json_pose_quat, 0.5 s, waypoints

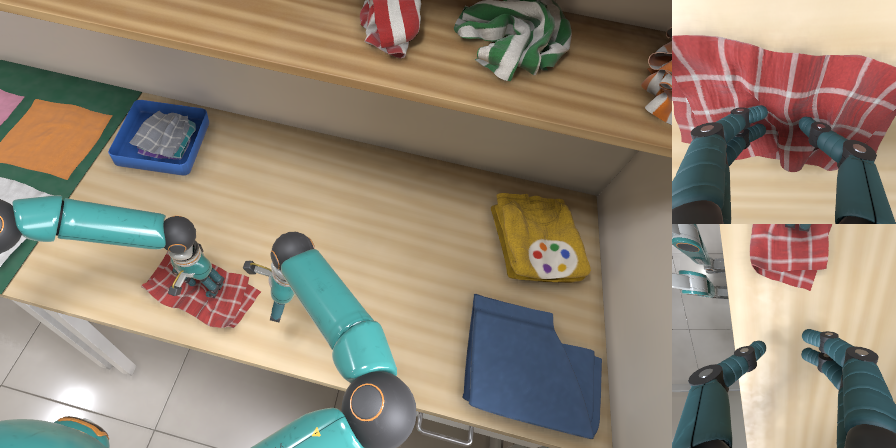R 506 -242 915, 3 14 -99, 100 5 4, 39, tips 0 -29 146, 12 28 147, -12 27 146. L 535 -29 798, 0 -2 -100, 10 99 -2, 35, tips 0 25 145, 12 -26 147, -12 -28 147. Base. Camera 141 -401 1842, 53 8 -84, 25 -97 6
{"right": {"position": [0.506, -0.242, 0.915], "rotation": [0.040, -0.685, -0.725, -0.062], "gripper": 0.039, "thumb": [0.000, -0.029, 0.146], "index": [0.012, 0.028, 0.147], "middle": [-0.012, 0.027, 0.146]}, "left": {"position": [0.535, -0.029, 0.798], "rotation": [0.000, -0.050, -0.999, 0.008], "gripper": 0.035, "thumb": [0.000, 0.025, 0.145], "index": [0.012, -0.026, 0.147], "middle": [-0.012, -0.028, 0.147]}, "base": [0.000, 0.000, 0.000]}

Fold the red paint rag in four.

{"right": {"position": [0.507, -0.242, 0.915]}, "left": {"position": [0.535, -0.029, 0.797], "gripper": 0.059, "thumb": [0.000, 0.039, 0.145], "index": [0.012, -0.039, 0.146], "middle": [-0.012, -0.036, 0.147]}}
